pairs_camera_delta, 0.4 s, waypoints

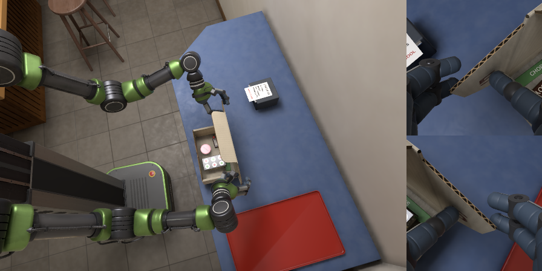R 143 166 948, 60 -19 78, 75 47 -47, 28, tips 0 -24 145, 12 21 146, -12 22 146. L 83 -125 1060, 73 42 54, -47 88 -6, 27, tips 0 23 145, 12 -21 147, -12 -21 147. Base. Camera 1137, -9 -34 -93

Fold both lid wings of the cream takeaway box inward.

R: position x=-3 y=+0 z=+0 rotation rx=+0.0 ry=-0.1 rz=+0.0 grip=-12 thumb thumb_x=+0 thumb_y=+6 thumb_z=+0 index index_x=+0 index_y=-8 index_z=+0 middle middle_x=+0 middle_y=-6 middle_z=+0 | L: position x=-2 y=+2 z=+0 rotation rx=-0.1 ry=+0.0 rz=+0.1 grip=-13 thumb thumb_x=+0 thumb_y=-6 thumb_z=+0 index index_x=+0 index_y=+8 index_z=+0 middle middle_x=+0 middle_y=+8 middle_z=+0 | base forward=+0 left=+0 turn_left=+0.0
